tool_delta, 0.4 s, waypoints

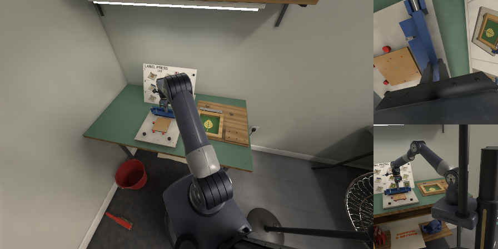R -150 667 667, -2 100 1, 22 -1 98, 16. Base. Camera 729, 0 79 62, 100 0 0

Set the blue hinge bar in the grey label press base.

R501500511500498500515 B500500500
